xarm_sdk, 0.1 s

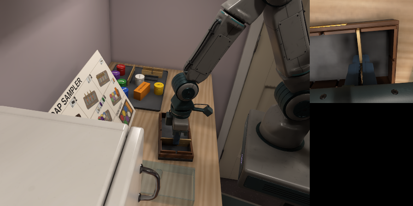R 403 152 892, 0 0 -100, -33 94 0, 3. Camera 286 813 1521, 24 -78 -58, -94 -34 7
arm.set_servo_cartesian([402.7, 152.1, 892.0, -179.9, 0.1, -160.8])
arm.set_gripper_position(26)

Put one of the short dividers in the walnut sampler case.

arm.set_servo_cartesian([402.7, 152.2, 890.9, -179.9, 0.0, -160.9])
arm.set_gripper_position(172)
